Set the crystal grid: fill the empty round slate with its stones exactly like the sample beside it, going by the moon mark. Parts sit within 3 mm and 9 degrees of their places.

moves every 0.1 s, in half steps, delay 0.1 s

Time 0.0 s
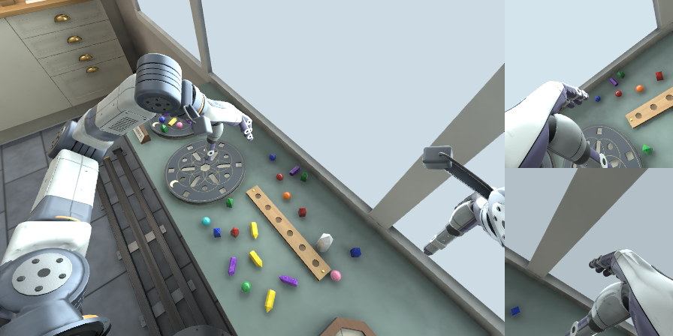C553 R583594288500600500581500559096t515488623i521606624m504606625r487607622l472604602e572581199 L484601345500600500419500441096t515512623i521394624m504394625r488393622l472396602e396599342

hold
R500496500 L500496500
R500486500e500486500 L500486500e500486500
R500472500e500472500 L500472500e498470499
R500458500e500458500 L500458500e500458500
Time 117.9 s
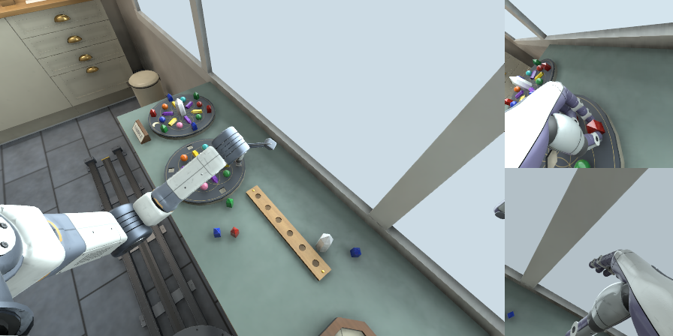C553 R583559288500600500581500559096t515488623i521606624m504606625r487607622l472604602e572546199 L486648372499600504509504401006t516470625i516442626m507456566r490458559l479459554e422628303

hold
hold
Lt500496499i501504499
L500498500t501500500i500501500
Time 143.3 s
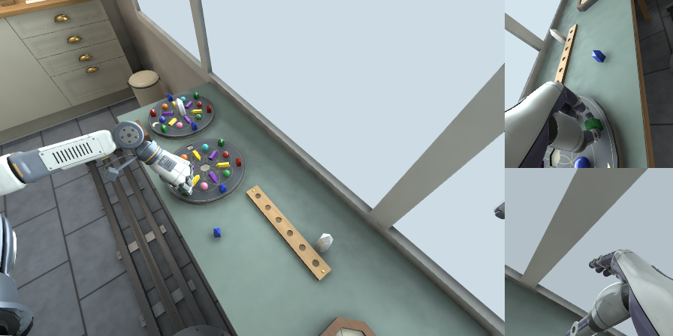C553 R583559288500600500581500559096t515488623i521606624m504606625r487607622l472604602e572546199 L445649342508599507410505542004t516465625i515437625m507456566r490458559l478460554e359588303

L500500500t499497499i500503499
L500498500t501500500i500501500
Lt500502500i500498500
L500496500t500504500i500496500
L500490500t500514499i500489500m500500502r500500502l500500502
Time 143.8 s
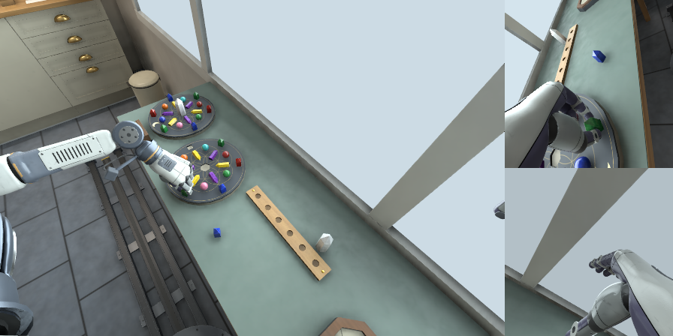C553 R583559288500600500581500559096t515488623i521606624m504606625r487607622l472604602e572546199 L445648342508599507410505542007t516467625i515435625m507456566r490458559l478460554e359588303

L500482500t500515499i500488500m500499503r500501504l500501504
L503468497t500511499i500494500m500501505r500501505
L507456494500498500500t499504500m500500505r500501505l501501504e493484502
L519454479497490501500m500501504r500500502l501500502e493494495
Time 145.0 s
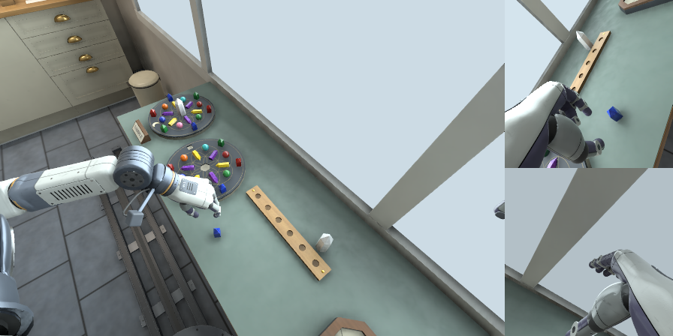C553 R583559288500600500581500559096t515488623i521606624m504606625r487607622l472604602e572546199 L470641315506600501400506496024t515481625i515426625m507457574r490460566l478461560e363599297

L527520469499484497500e521544474
L512512485e510524485
Le505508493
hold
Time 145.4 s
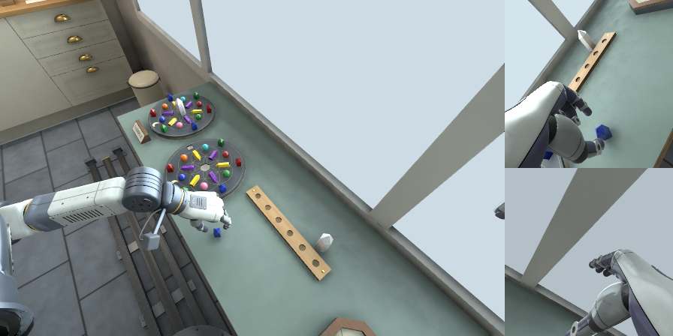C553 R583559288500600500581500559096t515488623i521606624m504606625r487607622l472604602e572546199 L473644310507600501401507489024t515481625i515426625m507457574r490460566l478461560e366606293

hold
hold
hold
L499518502t500494500i500505500
L499536502
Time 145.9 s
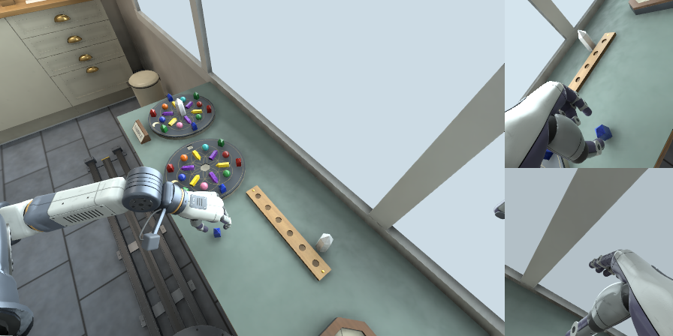C553 R583559288500600500581500559096t515488623i521606624m504606625r487607622l472604602e572546199 L473646311507600501401507489021t515478625i515428625m507457574r490460566l478461560e366606293

L499540502
L500532500t500495500i500505500
L500520500t500495500i500505500
L500510500t500495500
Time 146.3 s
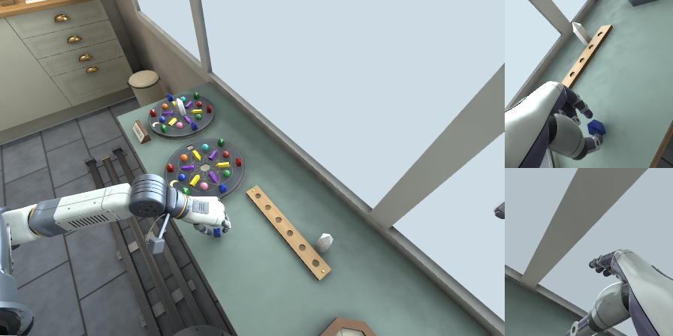C553 R583559288500600500581500559096t515488623i521606624m504606625r487607622l472604602e572546199 L473651311507600501401507489013t515473625i516433625m507457574r490460566l478461560e366607291

Lt500495500i500505500
Lt500495500i500505500
L500500500t500495500i500505500
Lt500495500i500505500
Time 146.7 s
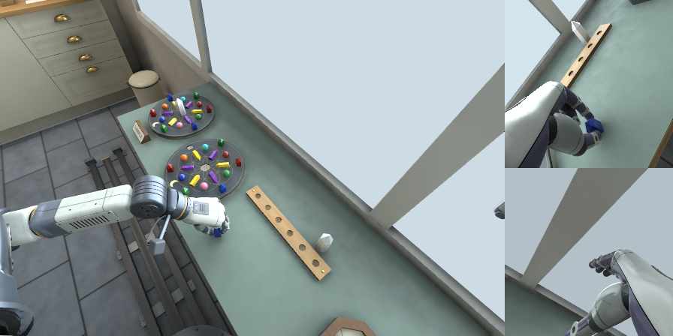C553 R583559288500600500581500559096t515488623i521606624m504606625r487607622l472604602e572546199 L473652311507600501401507489005t515467625i515438626m507457574r490460566l478461560e366607291

Lt500497499i500504499
Lt500494498i501506498m500500497r500500497l501499498
hold
L498496506t500491498i501508498m500500497r500500497l501500497
L494486517498498499500m500500497r500500497l500500498
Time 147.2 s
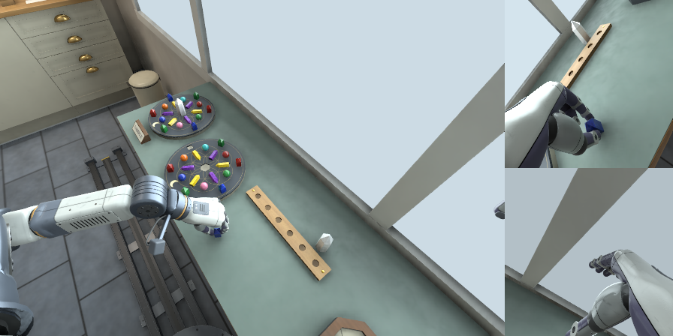C553 R583559288500600500581500559096t515488623i521606624m504606625r487607622l472604602e572546199 L473652311507600501401507489005t515467625i516439626m507456572r490460563l479460558e366607291

L484472537500494500500t501492498m500500497l500500498
L475458561500488500500
L465452587500484500500m500500497r500499498l500499498e484468520
L456452610500480500500
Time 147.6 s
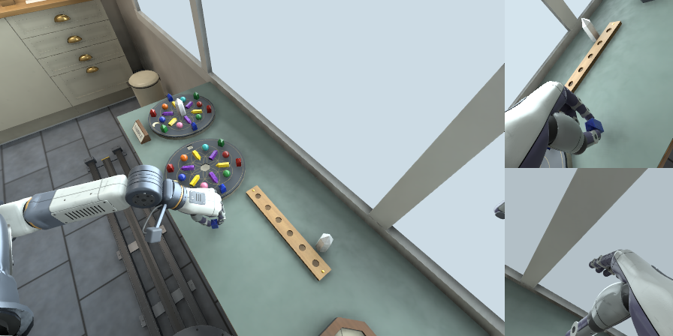C553 R583559288500600500581500559096t515488623i521606624m504606625r487607622l472604602e572546199 L470645320507600501402507484004t515467625i515439626m507456569r490460561l479460556e363601295

L449462622500476500500
L447476628500476500500
L447490628499476502500
L449496628502476501500
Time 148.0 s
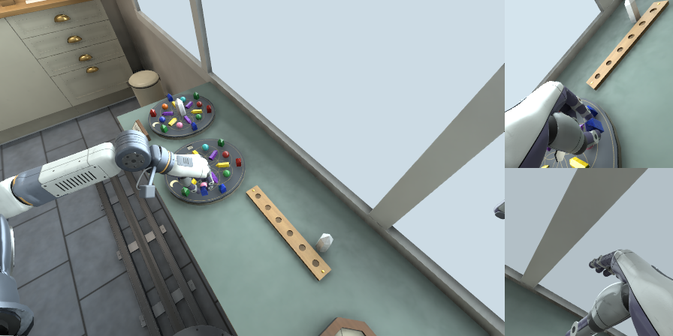C553 R583559288500600500581500559096t515488623i521606624m504606625r487607622l472604602e572546199 L458638348507600502406507467004t515467625i515439626m507456567r490459559l478459554e362597298

L450500626502476501500
L447500628502476501500
L448504624502476501500
L453512617502478501500
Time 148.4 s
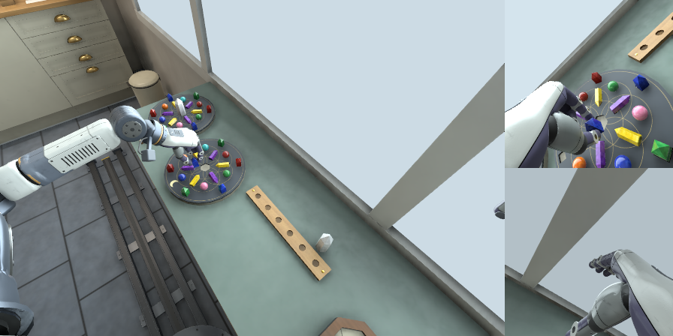C553 R583559288500600500581500559096t515488623i521606624m504606625r487607622l472604602e572546199 L449638370506600503412507453004t515467625i515439626m507456567r490459559l478459554e364595305

L459522602502480501500
L468530578502486501500
L478532552502490501500
L490526526
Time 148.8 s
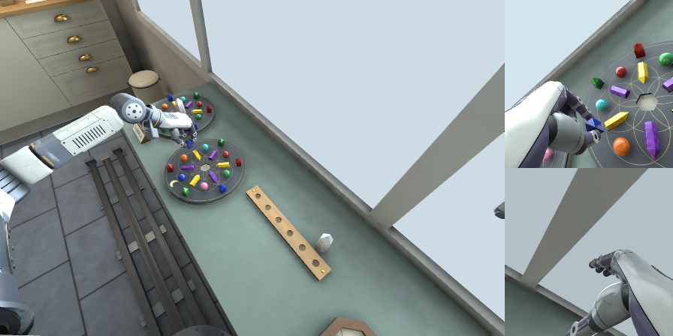C553 R583559289500600500581500559096t515488623i521606624m504606625r487607622l472604602e572546199 L442643389506600504418507443004t515467625i515439626m507456567r490459559l478459554e369595310

L496516509
hold
hold
hold
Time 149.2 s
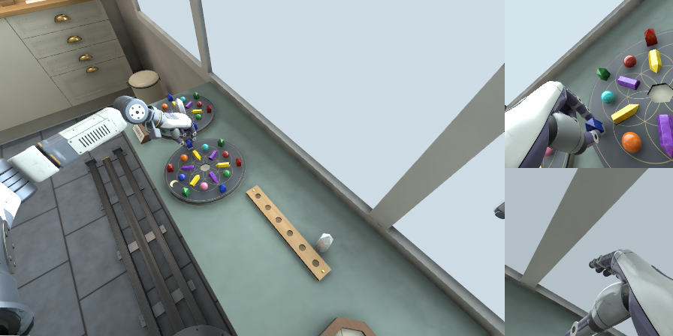C553 R583559288500600500581500559096t515488623i521606624m504606625r487607622l472604602e572546199 L441646391506600505419508442004t515467625i515439626m507456567r490459559l478459554e369596311

L500502500497498501500
L499504502
L499506502
L500508500
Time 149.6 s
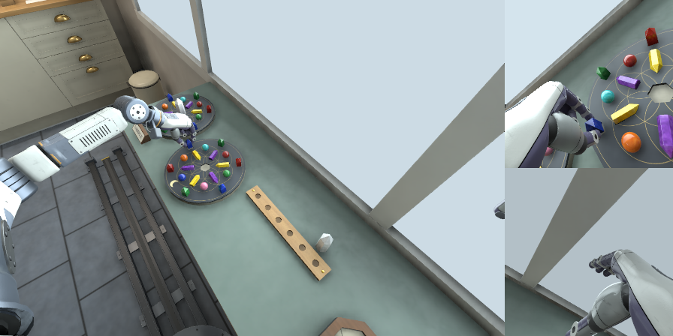C553 R583559288500600500581500559096t515488623i521606624m504606625r487607622l472604602e572546199 L441647392505600504419507441004t515467625i515439626m507456567r490459559l478459554e370595311

L500508500
L500508500
L500506500
L500504500
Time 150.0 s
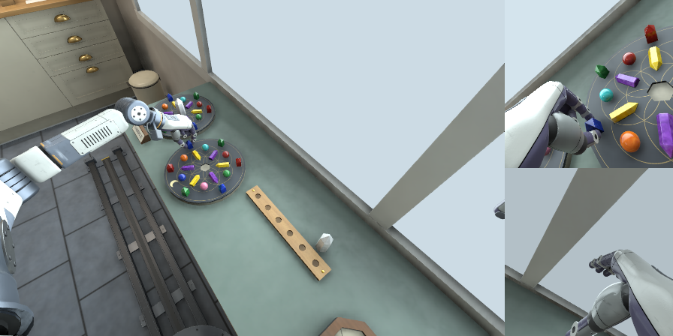C553 R583559288500600500581500559096t515488623i521606624m504606625r487607622l472604602e572546199 L441648392505600504419507441004t515467625i515439626m507456567r490459559l478459554e370596311

L500502500
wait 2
Lt500496499i500504499
L500498500t500501500i500501500
L500496500t500502500i500498500
L500494500t500504500i499496500
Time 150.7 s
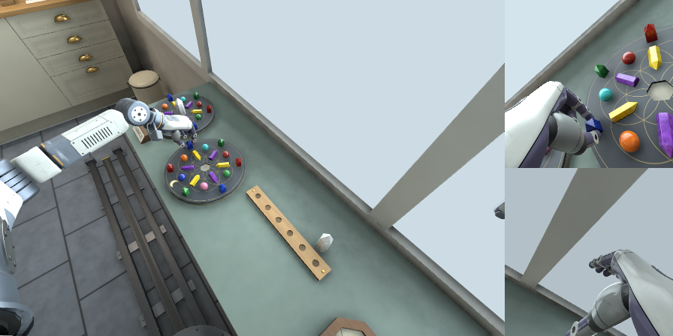C553 R583559288500600500581500559096t515488623i521606624m504606625r487607622l472604602e572546199 L441648392505600504419507441007t515469625i515438626m507456567r490459559l478459554e370596311

L500490500t500510499i499490499m500500502r500500502l500500501
L501482498t500519499i500481499m500500504r500501504l500501503
L510468491t500516500i500485500m500500505r500501505l500501504
L522456483t500510500m499500505l501502503
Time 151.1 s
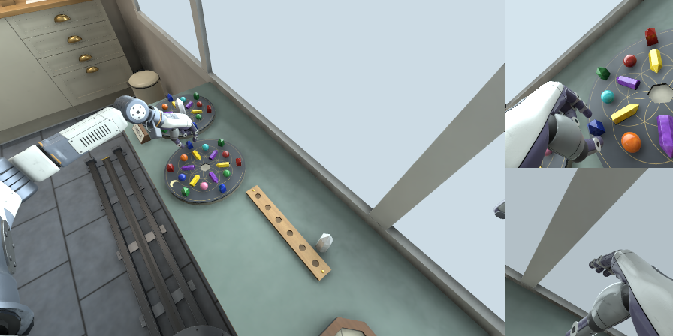C553 R583559288500600500581500559096t515488623i521606624m504606625r487607622l472604602e572546199 L441645391505600504419506441030t515484624i515422625m507456570r490460563l478460557e369595311

L543448465500502500500i500498500l501501502
L563450447500504500500r500500502
L585462430500506500500m500500501l500500501
L598478417500506500500e511494517
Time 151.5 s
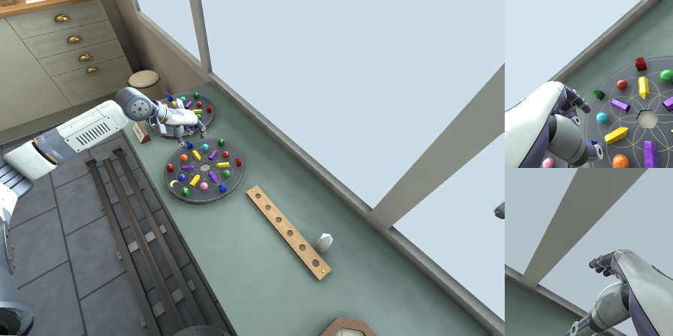C553 R583559288500600500581500559096t515488623i521606624m504606625r487607622l472604602e572546199 L455634379505600504418507443034t515487624i515420625m506456574r490460566l479461559e369593312

L605490410498506499500
L608496408498506499500
L610500409500508500500
L610500409501508498500
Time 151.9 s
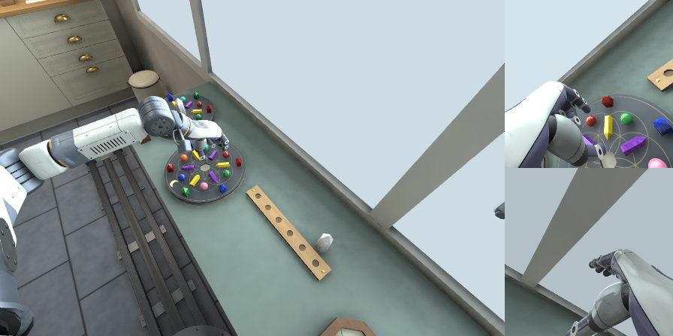C553 R583559288500600500581500559096t515488623i521606624m504606625r487607622l472604602e572546199 L474634363505600504416506447034t515487624i515420625m506456574r490460566l479461559e375594318

L607500410501506498500e571548521
L608500408498506499500e587564512
L608500408498506499500e600570506
L608500408498508499500e608568498
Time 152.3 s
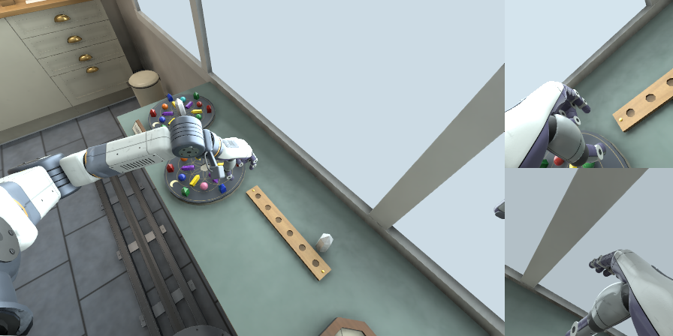C553 R583559288500600500581500559096t515488623i521606624m504606625r487607622l472604602e572546199 L496634344506600503413506450034t515487624i515420625m506456574r490460566l479461559e392605321

L608500408500508500500
L608500408500506500500
L608500408501506498500
L607500410501506498500
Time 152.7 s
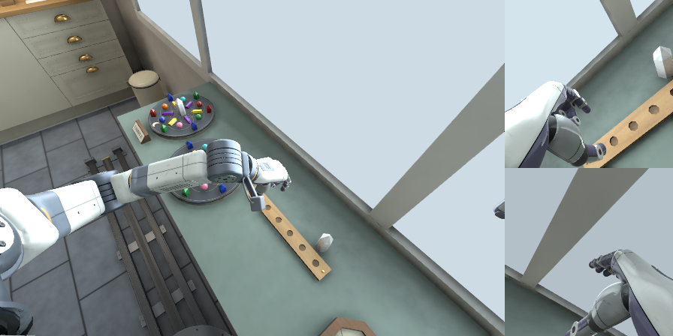C553 R583559288500600500581500559096t515488623i521606624m504606625r487607622l472604602e572546199 L518634326506600503411507454034t515487624i515420625m506456574r490460566l479461559e415617318

L607500410500506500500
L605500410500506500500
L592500422500506500500
L576500437500506500500
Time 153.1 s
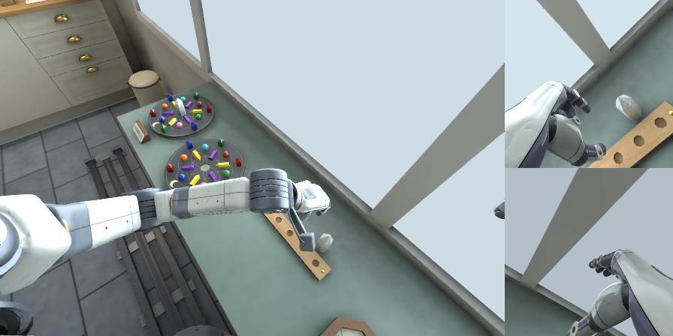C553 R584559288500600500581500559096t515488623i521606624m504606625r487607622l472604602e572546199 L538634308506600503409507458034t515487624i515420625m506456574r490460566l479461559e439622311

L553500456
L532500472
L516500487
hold
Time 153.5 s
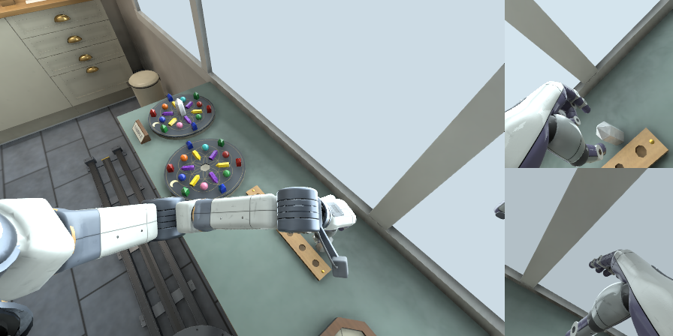C553 R583559288500600500581500559096t515488623i521606624m504606625r487607622l472604602e572546199 L546634301506600503409507460034t515487624i515420625m506456574r490460566l479461559e447622307

hold
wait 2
L497518501t500495500i500505500
L497534501
L497542501t500495500i500505500
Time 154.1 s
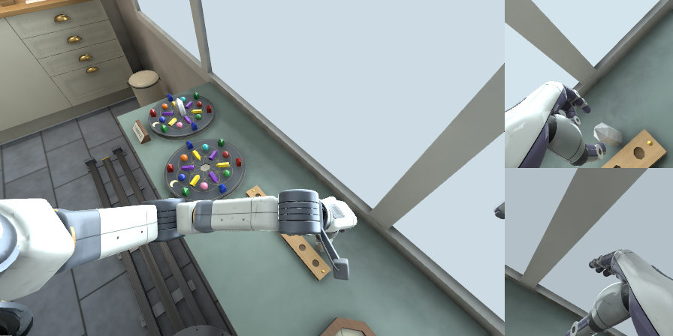C553 R583559288500600500581500559096t515488623i521606624m504606625r487607622l472604602e572546199 L546637301506600503409507460029t515484624i515423625m506456574r490460566l479461559e446623306

L499536502t500496500i500505500
L498528499t500496500i500505500
L500516500t500496500i500505500
L500508500t500496500i500505500
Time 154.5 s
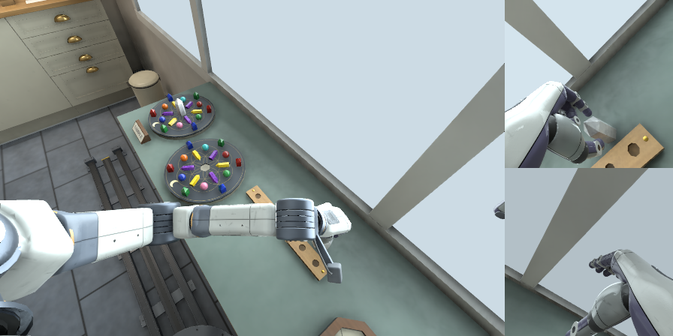C553 R583559288500600500581500559096t515488623i521606624m504606625r487607622l472604602e572546199 L546642302506600503409507459022t515480625i515428625m506456574r490460566l479461559e444625305

Lt500496500i500505500
Lt500496500i500505500
Lt500495500i500505500
Lt500495500i500506500
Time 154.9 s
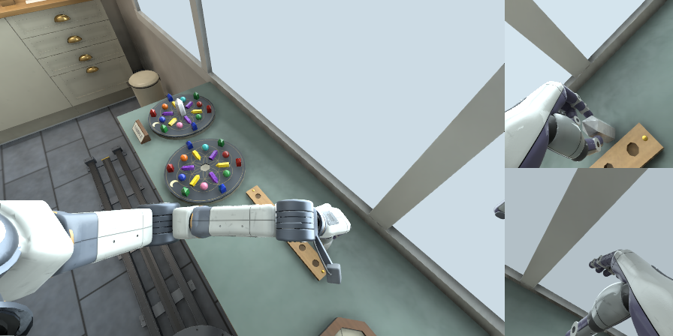C553 R583559288500600500581500559096t515488623i521606624m504606625r487607622l472604602e572546199 L546643302506600503409507459015t515475625i515433626m506456574r490460566l479461559e443625305

Lt500495500i500501500
Lt500495499i500506499
Lt501490497i502511496m500500497r500500497l500499498
Lt501486496i502516495l501500497
L500496500m500500497l501499497
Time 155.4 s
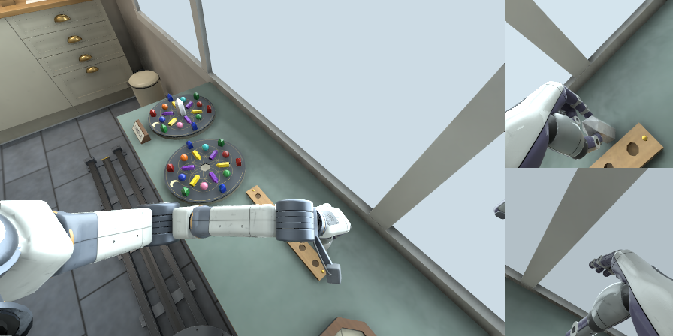C553 R583559288500600500581500559096t515488623i521606624m504606625r487607622l472604602e572546199 L546643302506600503409507459013t515474625i515435625m506456572r490460565l479461558e443625305

L500486500t501484496m500500497r500500497l501499497
L495470502m500500497
L488456510m500500497r500500497l500500498
L470448523500504500500m500500497r500500497l500500498
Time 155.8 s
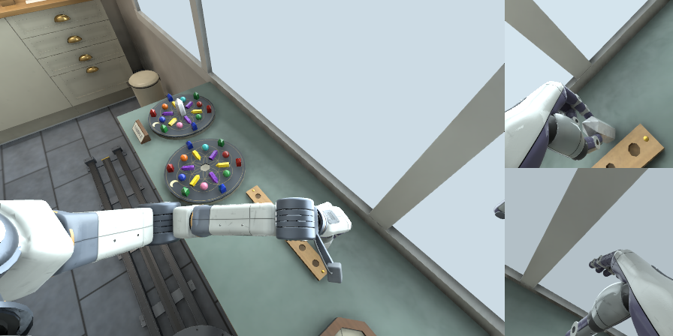C553 R583559288500600500581500559096t515488623i521606624m504606625r487607622l472604602e572546199 L545639302506600503409507460013t515474624i515436625m506456569r491460561l479460555e444624306

L448450540500506500500
L425462555500508500500m500500497r499499497l500499498e431478551
L408478568500508500500
L398488577500510500500m500500497l500499498
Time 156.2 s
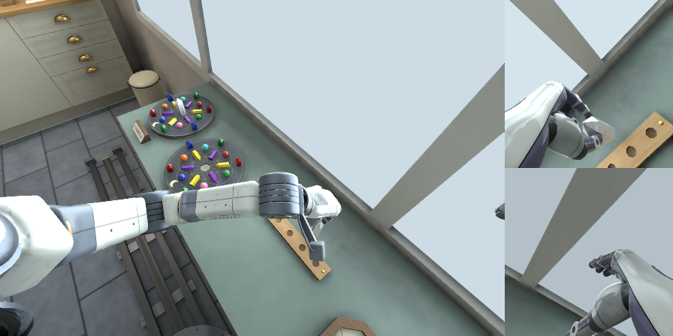C553 R584559288500600500581500559096t515488623i521606624m504606625r487607622l472604602e572546199 L534631311507600503407507463013t515474625i515436625m506456566r490459558l479459553e431620315

L395496580500512500500
L395498580500512500500m500499498r500499499l500499499
L393500579499510502500
L393500579499510502500
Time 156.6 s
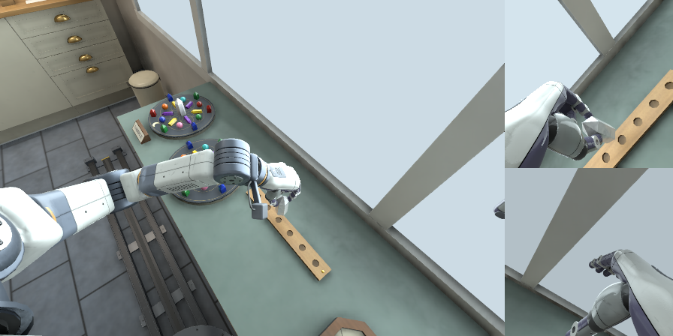C553 R583559289500600500581500559096t515488623i521606624m504606625r487607622l472604602e572546199 L510630329507600502404507471013t515474625i515436625m506455563r490459557l478458551e405610323

L392500581500512500500r500498499
L392500581500512500500e383410504
L395500580500510500500e400416494
L395500578499510502500e417432483
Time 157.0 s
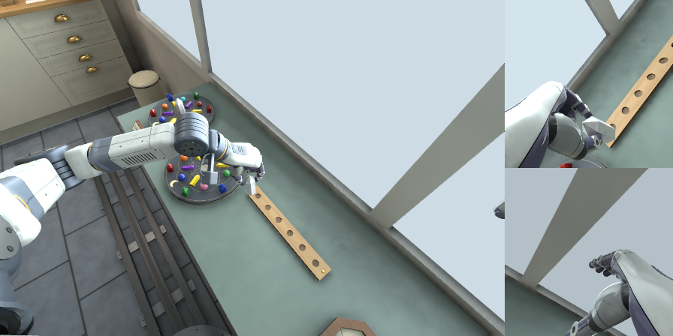C553 R583559289500600500581500559096t515488623i521606624m504606625r487607622l472604602e572546199 L491630343507600502403507478013t515474625i515436625m506455563r490457556l478458551e381593324

L395498578499510502500e433456472
L398504577500510500500
L401512574500510500500
L413522565500510500500
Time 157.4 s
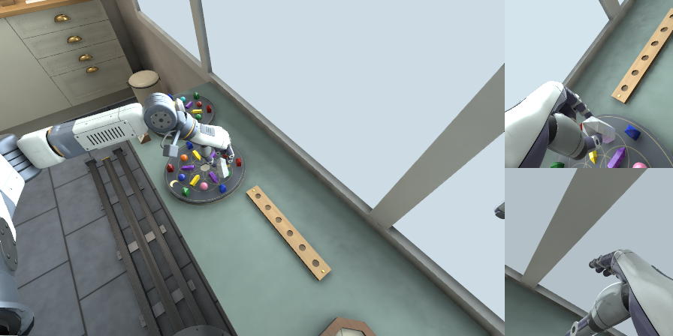C553 R583559288500600500581500559096t515488623i521606624m504606625r487607622l472604602e572546199 L468631360507600501401507486013t515474625i515436625m506455563r490457556l478458551e370588317

L433528552
L457530533499504502500
L479524516501504503500
L492516505
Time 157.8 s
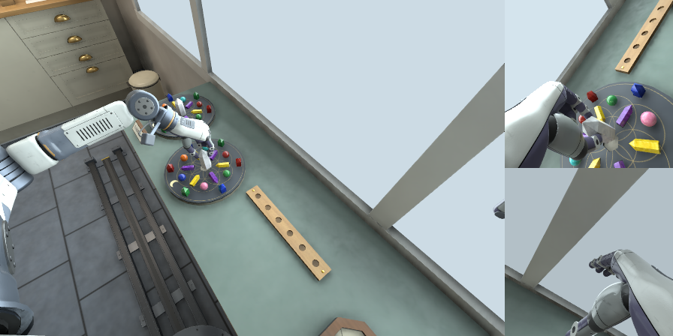C553 R583559289500600500581500559096t515488623i521606624m504606625r487607622l472604602e572546199 L458636368507600500401507489013t515474625i515436625m506455563r490457556l478458551e369591315

hold
hold
hold
L502500501499498502500
